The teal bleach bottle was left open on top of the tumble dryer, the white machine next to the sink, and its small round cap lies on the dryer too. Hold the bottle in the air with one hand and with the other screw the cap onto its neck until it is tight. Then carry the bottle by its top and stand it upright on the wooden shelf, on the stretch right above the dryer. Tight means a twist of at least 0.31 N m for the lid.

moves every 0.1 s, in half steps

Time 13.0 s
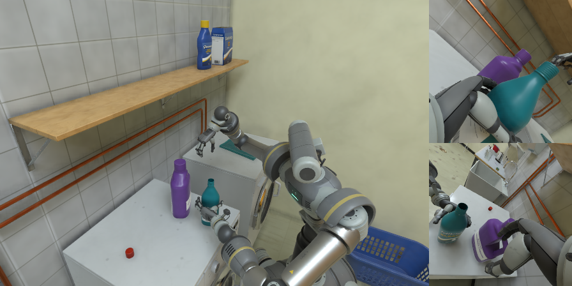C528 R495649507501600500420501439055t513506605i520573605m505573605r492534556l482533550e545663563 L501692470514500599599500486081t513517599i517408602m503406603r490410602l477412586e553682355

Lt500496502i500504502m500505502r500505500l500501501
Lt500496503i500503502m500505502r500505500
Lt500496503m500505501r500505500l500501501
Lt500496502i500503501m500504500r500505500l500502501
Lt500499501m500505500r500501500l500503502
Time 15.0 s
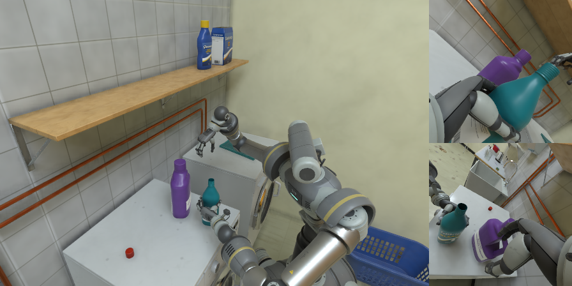C528 R495649507501600500420501439055t513506605i520573605m505573605r492534556l482533550e542666561 L501692470514500599599500486078t513509604i517417606m503420606r489421602l477421590e553682355

R493504469e484492493 L500492500i499526501r501507500l499499500
R486506446e493462504 L500488498
R487504439 L501480496
R489504443e493450504 L505476493
R489508443e459492474 L506478489t505449498i500524501m501510499l500502501
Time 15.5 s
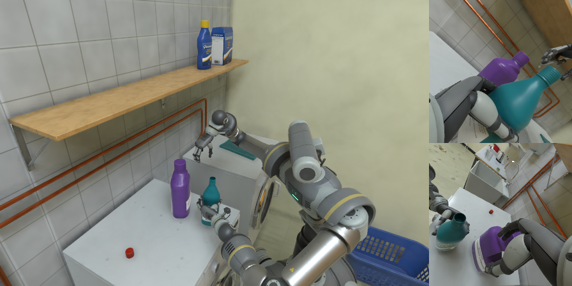C528 R493650496501600500420501439055t513506605i520573605m505573605r492534556l482533550e540657561 L501690469514500599599500486077t509509603i517418606m503421606r490420602l477420590e552677354

R481510424e421528440 L506484472
R477510405 L512486452
R477508396500504502500 L522488434t506449498i499524501r500508500
R477510395500510502500 L526492423502500500500
R473514397500516500500 L529496416
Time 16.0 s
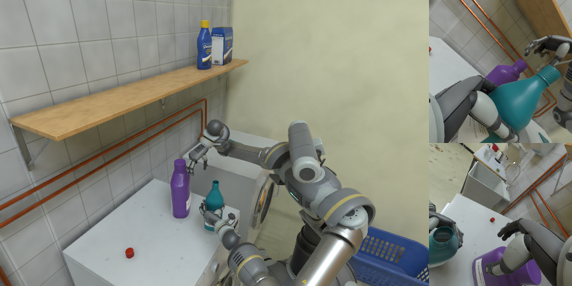C528 R487653470501600500419501442055t513506605i520573605m505573605r492534556l482533550e518663540 L505686456514500599599500486077t510509603i517418606m503421606r489421602l477421590e563681343

R468518401500516500500 L529498408e621602471
R462520404500516502500 L529496408t506449498i500524501r501507501e609572476
R457524407500518502500 L528492414e591540478
R450530413500518500500 L524494425
R445536418500516500500e477500431 L520496434
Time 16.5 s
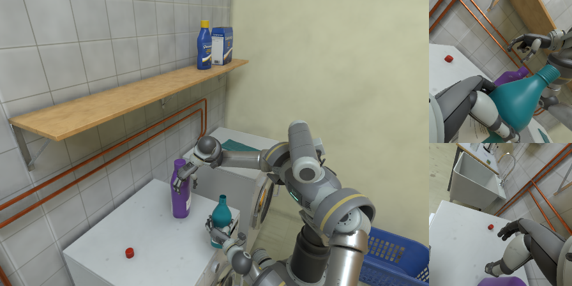C528 R476659445501600501410501456055t513506605i520573605m505573605r492534556l482533550e505665516 L513686432513500599599500487077t511509603i517418606m503421606r489421603l477421590e590697336

R438540424500516502500e483498440 L515496449
R432542431498516502500e487502439 L512496461500500500500i500524501l499500500
R429544438498516502500e489508439 L508496472
R424548445500516502500e491508441 L506498482
R420552452500518500500e495506442 L502498491
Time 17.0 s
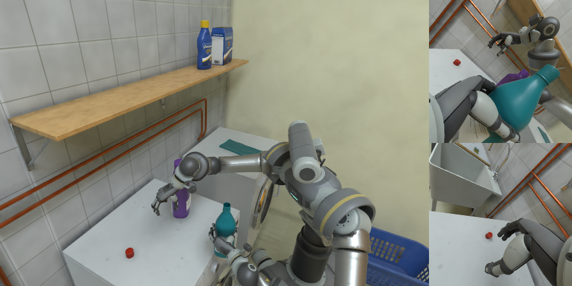C528 R458670426501600501405501470055t513506605i520573605m505573605r492534556l482533550e501665499 L516686422513500599599499487077t512509603i517418606m503421606r489421603l476421590e598698333

R419554456498518500500e498506443
R420558464498516502500
R419562469498512502500 L500500502
R419566477498508502500
R423570484
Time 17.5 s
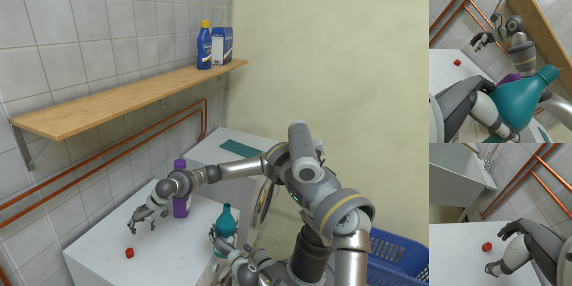C528 R436686416501600500402501482055t513506605i520573605m505573605r492534556l482533550e501667484 L516686422513500599599500487077t512509603i517418606m503421606r489421603l476421590e598698334

R427576496
R431580505
R440580515 Lt505450499i499523501r500507500l501500500
R452574523
R466560524
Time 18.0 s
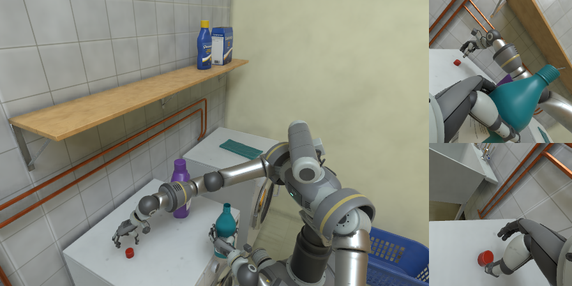C528 R421705417500600500402501482055t513506605i520573605m505573605r492534556l482533550e503668473 L516686422513500599599500487078t512509603i517418606m503421606r489421603l477421590e598698334

R478544521
R489526515
Li500523501l500501501
hold
R500498500
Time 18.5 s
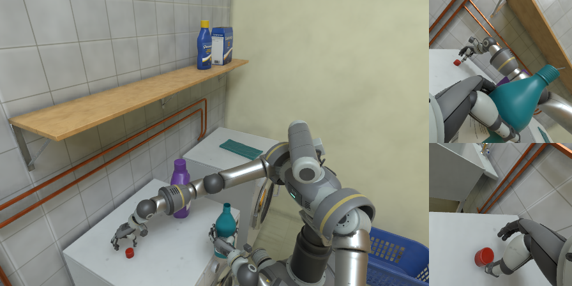C528 R417713420500600500402500482055t513506605i520573605m505573605r492534556l482533550e504669471 L516686422513500599599500487078t512509603i516418606m503421606r489421602l477421590e598698334

hold
hold
R504508499t500501500m500499500
R508520498t500500499m500499500
R508532498t500512499i500495500m500494499r500500499l500500499
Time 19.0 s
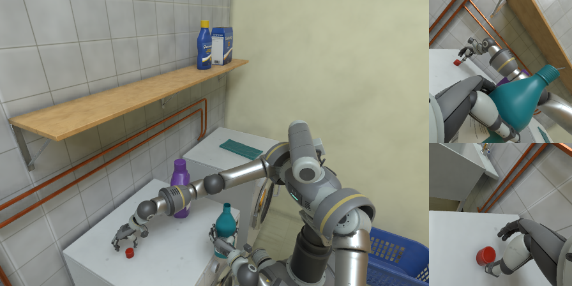C528 R417714420500600500402500482055t513506605i520573605m505573605r492534556l482533550e504671472 L516686422513500599599500487078t512509603i516418606m503421606r489421602l477421590e598698334

R506538499t500501500i500499500m500499500r499500500l499500500
R504534499t500504500i500499500m500498500l500500501
R502522500t500497501i501500500l500500501
R502512500t500498500i500499500
Lt504451499i500523501l499500500
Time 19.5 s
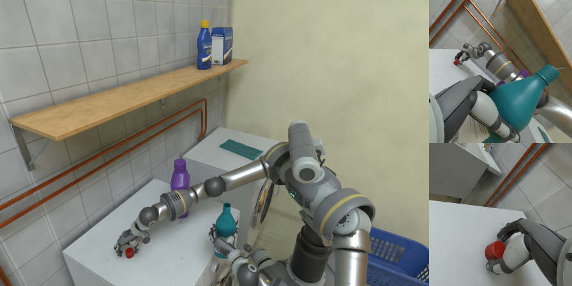C528 R418722420500600500402500482048t513509605i520571606m505570605r491534556l482533550e505674471 L516686422513500599599500487078t512509603i516418606m503421606r489421602l477421590e598698334

hold
hold
Rt500504500i500497500m500497500
Rt500506500i500495500m500495500
Rm500495500
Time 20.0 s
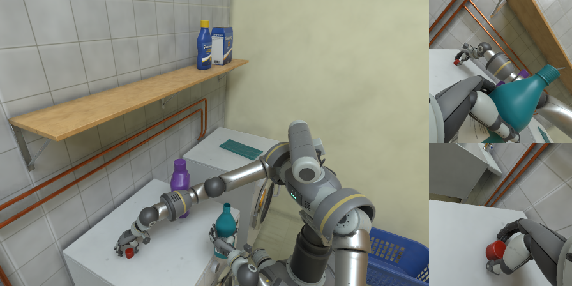C528 R418722420500600500402500482044t513511604i520568606m505567605r491534556l482533550e505674471 L516686422513500599599500487077t511509603i516418606m503421606r489421602l476421590e598698334

Rt500505500i500495500m500495500
Rt500504500i500495500m500495500
Rt500504500i500495500m500495500
Rt500504500i500494500m500495500 Li500522501r501508500
Rt500504500i500494500m500495500
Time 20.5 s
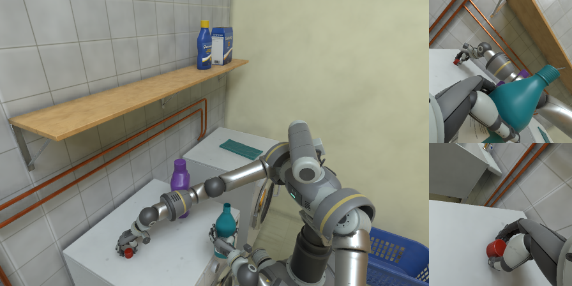C528 R418722420500600500402500482031t513517604i520560606m505560605r491534556l482533550e505674471 L516686422513500599599500487077t511509603i516418606m503421606r489421602l476421590e598698334

Rt500499500i500494500m500501500
Rt500503499i500498499m500499499
Rt501508499i500498499m500497499r500500498l500500498
Rt501511498m500496499l501500498
Rt501507499m500497499r500500497
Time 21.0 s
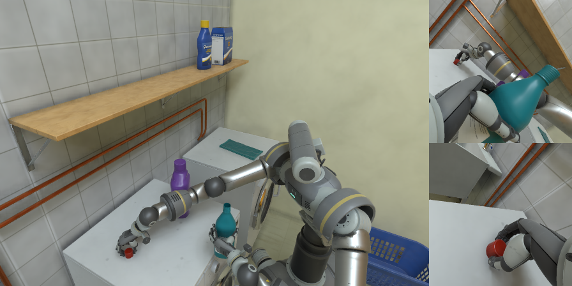C528 R418722420500600500402500482029t513517604i520558605m505559605r491534555l482533549e505674471 L516686422513500599599500487077t511509603i517418606m503421606r489421602l476421590e598698334

Ri499496499l501500498 Lt504452499i500522501l501501501
Rr500500498
Rr500500498l500500498
Rt500507499r500500498l500500498
R500496502r500500498
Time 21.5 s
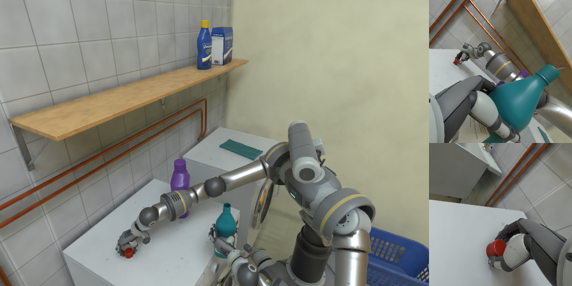C528 R418722420500600500402500482029t513518604i520558605m505559605r491534551l482533546e505674471 L516686422513500599599500487077t512509603i517418606m503421606r489421602l477422590e598698334

R500492500r500501498l500501498
R500484500t501508499
R500474500m500496499
R500462502r500501499l500501499
R502452500e492478512
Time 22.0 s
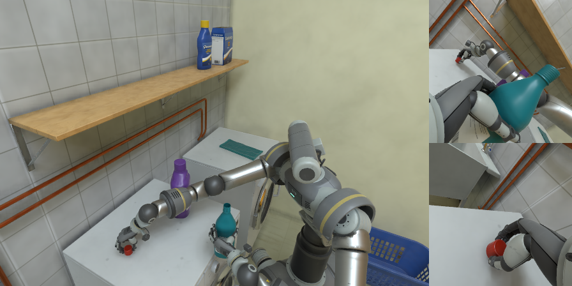C528 R418718420500600500402500482028t513518604i520558605m505559605r491534549l482534544e504672472 L516686422513500599599500487077t512509603i517418606m503421606r489421602l477422590e598698334

R506442501r500501499e489474517
R511430502t500509498r500501499e489478523
R521426502500496500500i500495499
R533424503500494500500r500501499l500500499 Li500521502m500510500l499501500
R550428505500492498500
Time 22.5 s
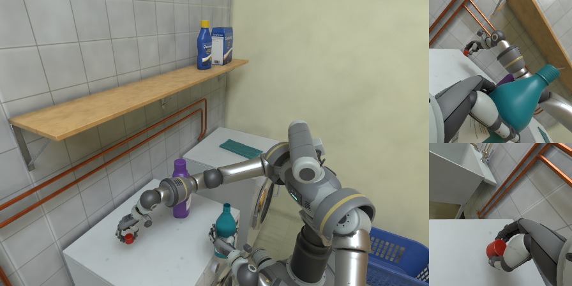C528 R422699420500600500402500480028t513518604i520558605m505559605r492536548l481535544e502668480 L516686422513500599599500487077t512509603i517418606m503421606r489421602l477422590e598698334

R563436507500492498500
R569450507502492500500
R571464507502492500500 Li500521501r501506501
R569472507500494498500
R561476507500494498500e502502536 Li500521501r501507501
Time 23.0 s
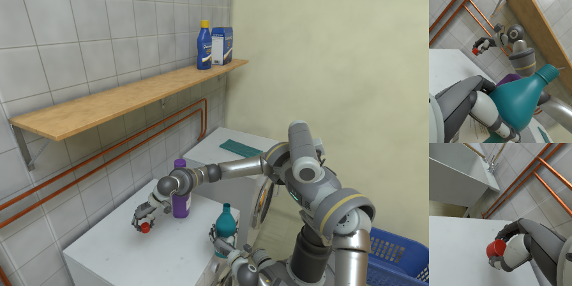C528 R438687422500600500403500474028t513518604i521558605m505559605r492536547l481535543e502670493 L516686422513500599599500487077t512509603i516418606m502421606r489421603l476422591e598698334

R550480505 Lt502453499i501521501
R540484504500496500500
R529490502
R517494502
R510496500
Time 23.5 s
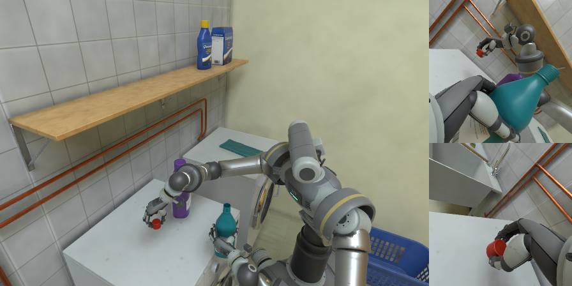C528 R450683424500600500404500471028t513518604i521558605m505559605r492536547l481535543e502670498 L516686422513500599599500487077t512510603i517418606m502421606r489421603l476422591e598698334

Rt502509499r500500499
hold
hold
R500496500 L500494500
R502484502e507492496 L502484500e504498509
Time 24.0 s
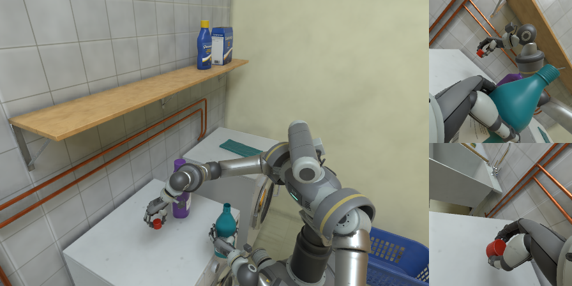C528 R450682424500600500404500471028t514518605i521558605m505559605r492536547l481535543e502670498 L516686422513500599599500487077t512510603i517418606m502421606r489421603l476422591e598698334

R502468502e516482490 L502472502498500502500e511494520
R504456501498500502500e526470488 L505460503e514484528
R504454501e530460487 L504454501500500502500e515474530
R502450502500500502500e531454485 L502448500e514466528
R500442502e529448483 L500444500e510462526
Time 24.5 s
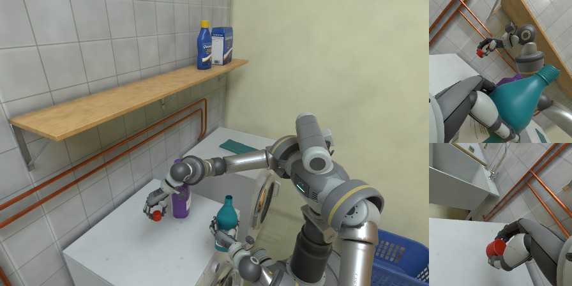C528 R451670424499600500404499471028t514518605i521558605m505559605r492536547l481535543e508661494 L517675422514501599599502486077t511510603i517418606m502421606r489421603l476422591e601693340

R502448500e530448485 L500450502t502453500i500520501m501510499l500501500e509462525
R500456500e528450486 L500452500e509462525
R500462500e528452488 L500458500e511464522
R500460500t500509498i498495499e526452488 L500458500e509462523
R500460500e526450488 L500458500e509460521
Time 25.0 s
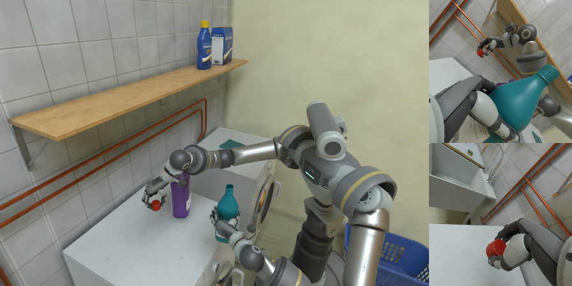C528 R451658424499600500404499471028t514518605i520558605m505559605r492536547l481535543e516647490 L517662422513501599599501486078t511510603i517418606m503421606r489421603l477422591e604683346

R500460500e524450489 L500458500e509460521
R500462500e524450487 L500458500e506460519
R498464500e522452487 L500460500e506460519
R498462500e520450487 L500458500e506458517
R498460500e518450488 L500460500e505458515
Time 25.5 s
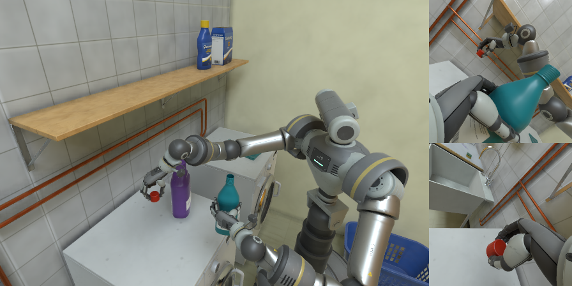C528 R451648424499600500404499471028t513518604i519558605m505559605r492536547l481535543e522633487 L516653422514501599599501486078t511510603i517418606m503421606r489421603l477422591e606672352

R500464500e518452488 L500460500500500498500e503460516
R500464498e515452486 L498458498e503458514
R500462500500500500500e513452487 L498458500e503458512
R500460500e512452487 L500458500e503458512
R498462500500500498500e510454490 L500460500e503460512
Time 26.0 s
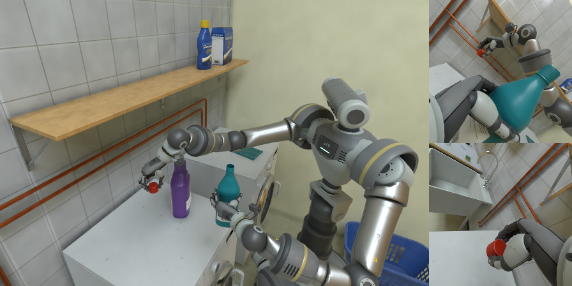C528 R450637424499600500404499471028t513518604i519558605m505559605r492536547l481535543e526620484 L516641422514501599599500486078t511510603i517418606m503421606r489421603l477422591e607661356

R498462500e506454489 L498458498t503453500i500519501l499501501e502460508
R500462498t499509498e504460491 L500460500502500498500e501462506
R500462500502500500500e502464491 L500458500e501464506
R500464500e501468494 L500462500e499468506
R500472500e500478498 L500470500e501472506
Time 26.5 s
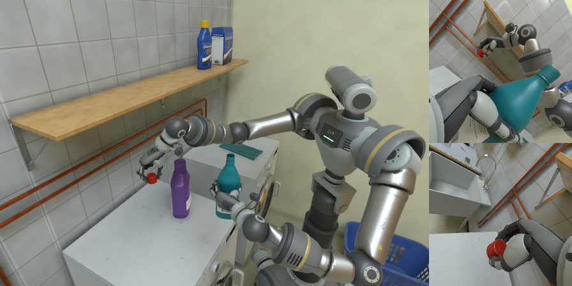C528 R450627424500600501404500471028t512518604i519558605m505559605r492536547l481535543e527610481 L516631422513500599599500487078t511510603i517418606m503421606r489421603l476422591e607652358

R502482500e500490498 L500480500e501482506
R502490500e501498496 Le501494506
L502494502
L502496502
hold
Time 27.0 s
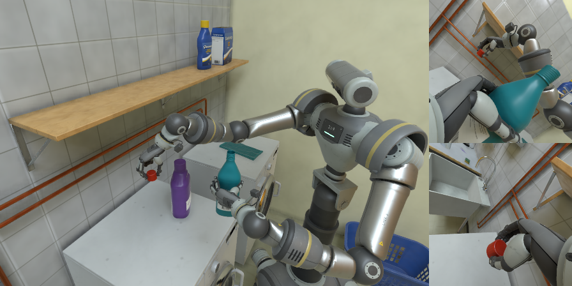C528 R450625424500600501404500471028t512518604i519558605m505559605r492536547l481535543e527609481 L516628422513500599599500487078t511510603i517418606m503421606r489421603l476422591e607650359

hold
R513488520 L499498504t505454500r500507500l500502501
R526474543 L498498511
R537464566 L499496525
R544458578 L498494535
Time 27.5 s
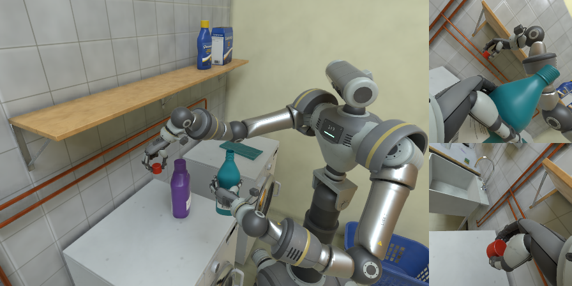C528 R455620432500600500404500471028t512518604i519558605m505559605r492536547l481535543e526612489 L516628424514500599599499486078t512510603i516418606m503421606r489421603l476422591e606650360

R547454582 L495496544500498500500
R547454582500496498500t502509498i500496499m500495499 L495498552
R545456576500486498500 L494496567
R540460571500474498500 L493494579502498500500
R537462568500466500500 L491494588
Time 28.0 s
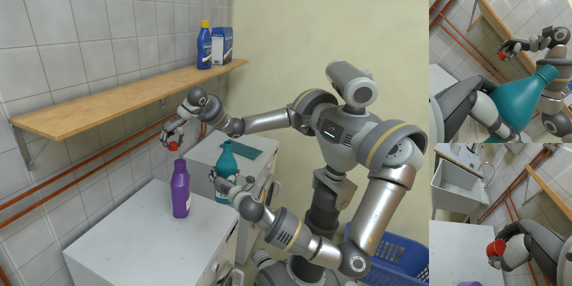C528 R466609452500600500408500462028t513518604i520558605m505559605r492536547l481535543e527616507 L514628440512499599599500488078t512510603i516418606m503421606r489422603l476422591e601651365

R537464566500462500500 L491496590
R537464564500462498500e507486562 L491496590t502454500i500518501
R537462564500464498500e510472576 L492496592500498500500
R537462566500464500500e513464579 L490496592
R537462568500464500500e520462582 L490496592502498500500
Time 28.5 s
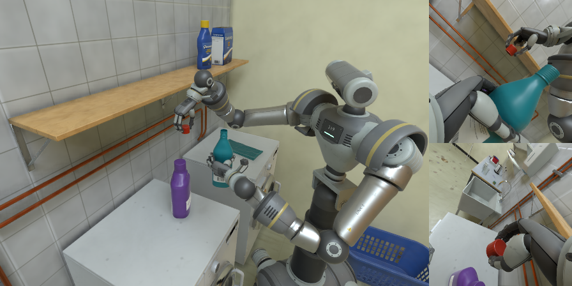C528 R475600468499600500424499435028t513518604i520558605m505559605r492536547l481535543e530611526 L511627462511499599599500489078t512510603i516418606m502421606r489421603l476422591e592651376

R539464565500464498500e523462575 L492496592
R539466565500464498500e525466568 L492496592
R539470565500462498500e525468560 L492496592500498498500
R537472568500462498500e529470559 L490496592
R538476569500464498500e533470558 L490494592502498500500e466480559
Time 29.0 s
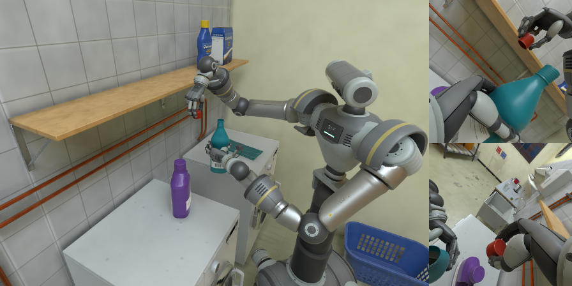C528 R486590488500600500453500412028t513518604i520558605m505559605r492536547l481535543e537602544 L508627490510498599599499490078t511510603i516418606m502421606r488421603l476422591e584650394

R540482571500464500500e537474557 L491496590e459468548
R542486571500464500500e540476553 L492496586500498500500e464468549
R542490571500464498500e539482547 L491496580e471472555
R543496573500464498500e541482546 L493496571500498500500e479476554
R540502571500464500500e542482544 L493496561e486480548
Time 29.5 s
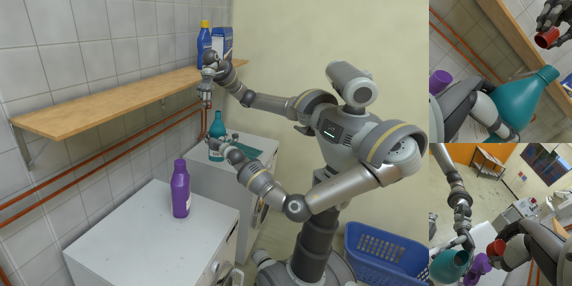C528 R496587505500600500482500402028t513518604i520558605m505559605r492536547l481535543e548596558 L506626510509497600600499491078t511510603i516418606m502421606r488421603l476422591e575642407

R537506566500468500500 L496498546e488484539
R536506560500474498500 L496496536e490484529
R529506549500486498500 L497498523e494488520
R522508536 L499498515e497492513
R513504520 Le499496504
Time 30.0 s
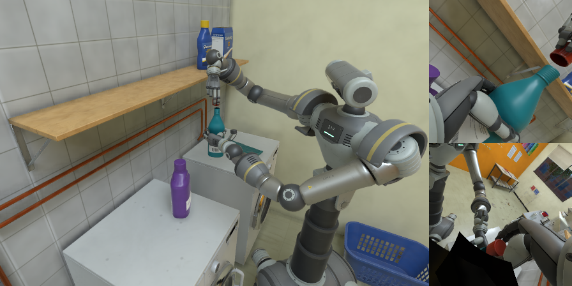C528 R505589521500600499504499400028t513518604i520558605m505559605r492536547l481535543e559593567 L505626521509497600600499491078t511510603i516418606m502421606r488421603l476422591e572638415

Rt499509498 L500496502502498500500
hold
L500498498
R502500500
hold
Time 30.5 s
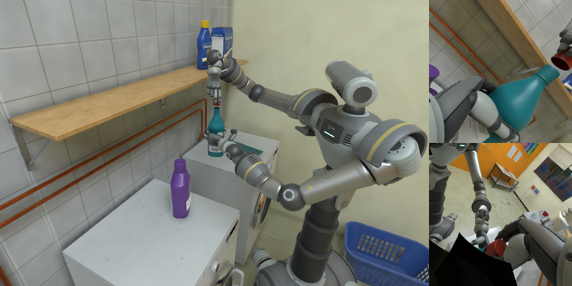C528 R506589523500600499504499400028t512518604i520558605m505559605r492536547l481535543e560593568 L505626521508497600600499492078t511510603i516418606m502421606r488421603l476422591e573639415

hold
Rt501509498m500495498
Rt502511498i499495499m500494498
R502502500t502514497i499493499m500492497
R502506500t502515497
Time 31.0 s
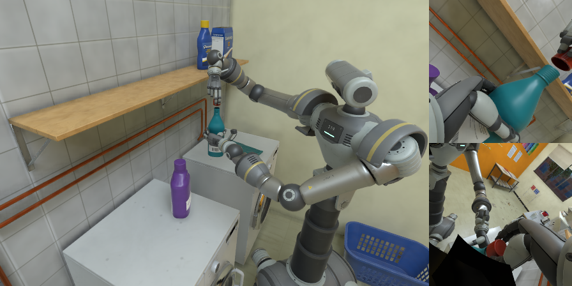C528 R506590522500600499504499400027t513518604i520558605m505559605r492536547l481535543e560592568 L505626521508497600600499492078t511510603i516418606m502421606r488421603l476422591e573639415

R502508500i499492498
R502510500
R502510500
R502510500
R500510500 Lt502454500i501518501m501510500r501508501l500503501
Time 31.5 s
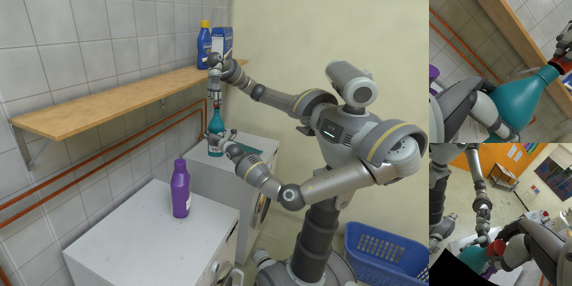C528 R506592522500600500504500400027t513518604i520557605m505558605r492536547l481535543e562592569 L505626521508497600600499492077t511510603i516418606m502421606r488421603l476422591e573639415

R500510500
R502510500
R502510500
R500512500
R500514500 Lr501507501
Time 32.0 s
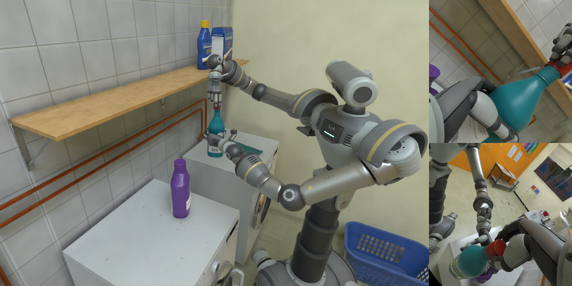C528 R506594522500600499504499400027t513518604i520557605m505558604r492536547l481535543e564592570 L505627521508497600600499492078t510510603i517418606m502421606r489421603l476422591e573639415

R500496500 L500496500
hold
R500498498 Lt505454500r501507501l500505502
Lt505454500l500503501
hold
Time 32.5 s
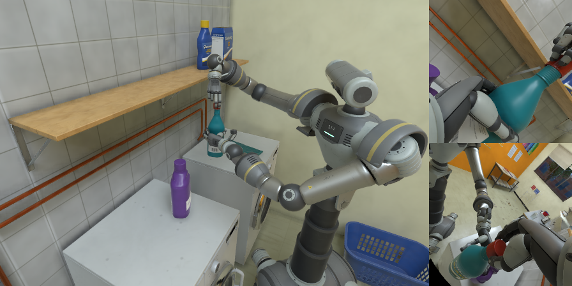C528 R506594522500600499504499400027t513518604i520557605m505558604r492536547l481535543e563592570 L505626521508496600600499492078t510510603i517418606m502421606r489421604l476422591e573639415

hold
Lt505454500i500518501r501505500l500503501
R503500497500500502500
hold
R503500497500500502500
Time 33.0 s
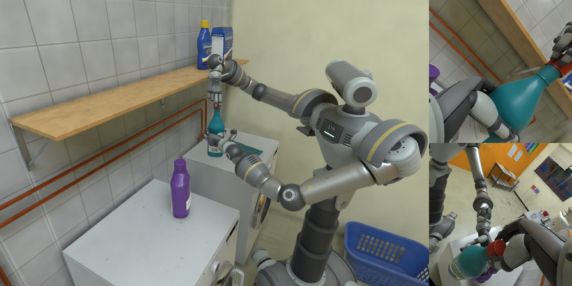C528 R507594522500600500504500400027t513518604i520557605m505558604r492536547l481535543e564592570 L505626521508497600600499492078t511510603i516418606m503421606r489421603l476422591e573639415

R503502497
hold
R502504500
Lt506454500r500506500l499503501
R500506500
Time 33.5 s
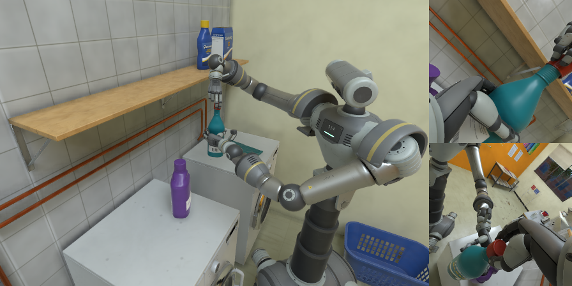C528 R507594522499600499504500400027t513518604i520557605m505558604r492536547l481535543e564591571 L505627521508497600600499492078t511510603i516418606m503421606r489421603l476422591e573639415

R500510500
R500510500
R502510500
R502508500
R502508500
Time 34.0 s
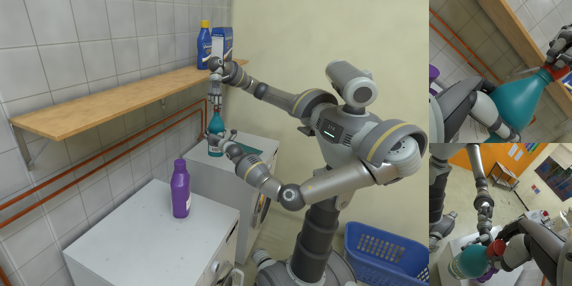C528 R507597522499600500504500400027t513518604i520557605m505558604r492536547l481535543e566591572 L505626521508497600600499492078t512510603i516418606m503421606r489422603l476423591e573639415

R500500500 L500498500500500500500
hold
Lt503454500r501506501l500502501
R502498500
hold
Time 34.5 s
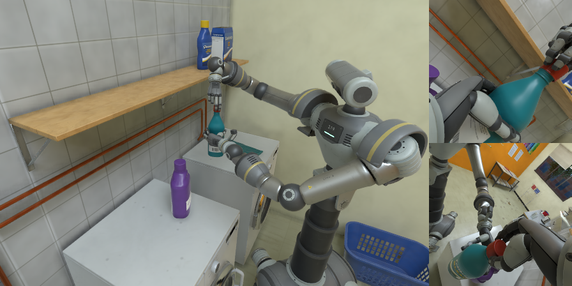C528 R507597522499600500504500400027t513518604i520557605m505558604r492536547l481535543e566591572 L505626521508497600600500492078t512510603i516418606m503421606r489421603l476423591e573639415

hold
hold
R500502500502500500500
R500504500503500497500
R500506498 Lt502454500i500518501r500505500
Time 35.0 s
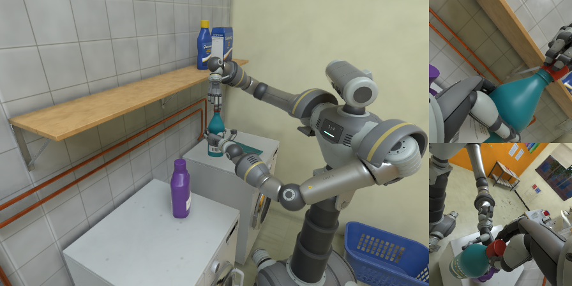C528 R507597522500600501504501400027t513518604i520557605m505558604r492536547l481535543e565591571 L505626521508497600600500492078t512510603i516418606m503421606r489421604l476423591e573639415

R500508498
R502508500
R502508502
hold
Rt502516496i498494499m500494498
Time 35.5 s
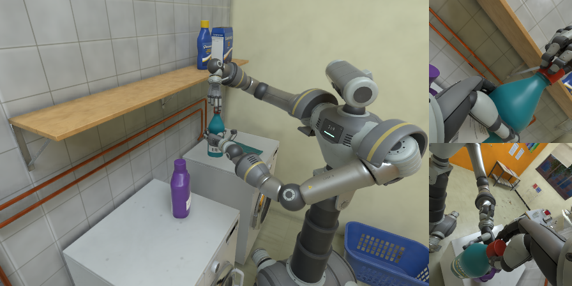C528 R507599522500600501504501400027t513518604i520557605m505558604r492536547l481535543e566591572 L505626521508497600600499492078t511510603i516418606m503421606r488421603l476422591e573639415

hold
hold
R502502500500522500500t502520495i499491498m500491498 L502496500
R502504500500548500500t503531489i498485496m500486495r500500501l501500501
R502502502500572500500t504537484i498481494m499483493
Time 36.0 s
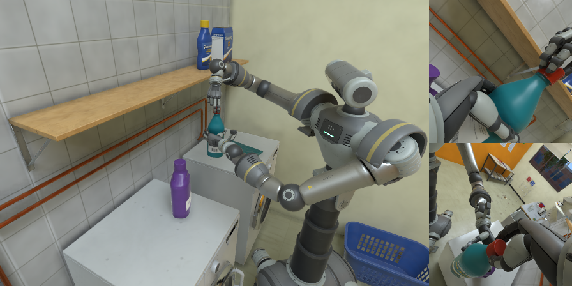C528 R506600522501600501493501400027t513519604i520558605m505558605r492536547l481535543e571586574 L505627521508497600600499492078t510510603i516418606m502421606r488421603l476422591e573639415

R502500500500586502500t504537483i498480493m499481492
R502502500502592502500r500500499 Lr501507501l501503501
R502502500502594502500l500501499
R500504500500594502500e549442497
R502502500500594502500
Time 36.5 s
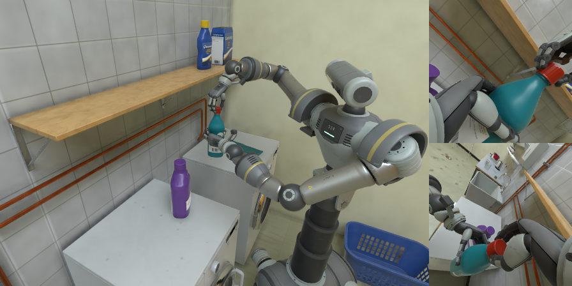C528 R507599522501600501423501436025t513520604i521557605m505558605r492536547l482535543e590568578 L505627521508497600600499492078t510510603i516418606m502421606r488421604l476422591e573639415

R502502500500594500500 Lt505454500r501506500l500503501
R502502500502594500500
R500504498502594500500
R500504500502594502500
R500502500502594502500
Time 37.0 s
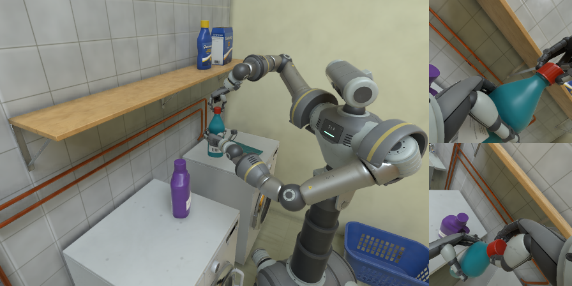C528 R507600522500600501403500524025t512520604i521557605m505558605r492536547l482536542e587553571 L505627521508497600600499492078t510510603i516418606m502421606r489421603l476422591e573639415

R502502500502596500500e449422437
R502502500500596500500t505536483i496479492
R502502498500594500500
R500502500502594500500
R500502500502596500500e440468431
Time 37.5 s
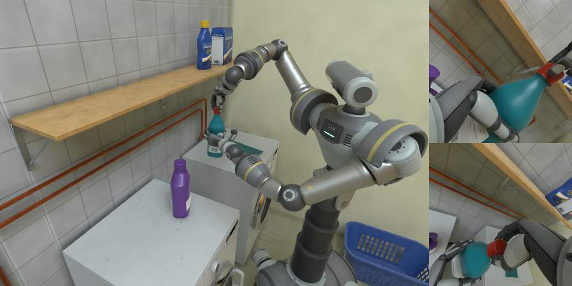C528 R507600522500600501448499585025t512520604i521557605m505558605r492536547l482536542e574535553 L505626521508497600600500492077t510510603i516418606m502421606r489421603l476422591e573639415

R502500500500596500500e441490445
R502500500500596500500 Lt506454500i501518501
R502500500500594500500
R502500500500594502500
R502502500500588500500
